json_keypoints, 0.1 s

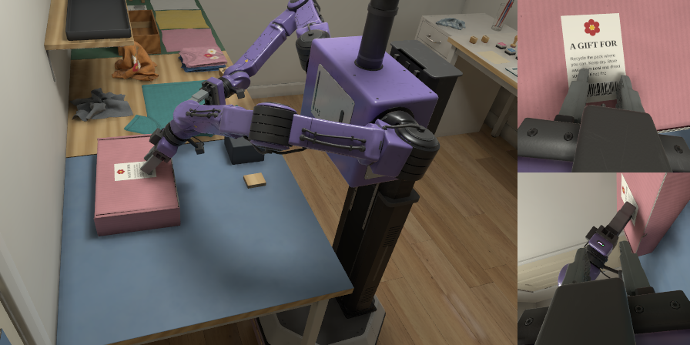R 423 -307 172, 83 54 -14, -15 -3 -99, 39. L 579 -181 87, 58 -19 -79, -31 -95 0, 37. Base. Camera 632 825 896, -28 -71 -64, -95 31 7
{"right": {"points": [323.3, -371.6, 188.7, 427.2, -305.8, 201.5, 418.5, -307.5, 142.8]}, "left": {"points": [509.4, -158.3, 181.9, 569.8, -208.4, 86.7, 587.8, -154.0, 86.7]}, "base": [0.0, 0.0, 0.000]}

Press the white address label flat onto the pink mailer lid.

{"right": {"points": [323.8, -371.9, 188.5, 427.7, -306.0, 201.2, 418.9, -307.7, 142.5]}, "left": {"points": [509.7, -158.4, 179.7, 569.9, -208.6, 84.4, 587.8, -154.2, 84.3]}}
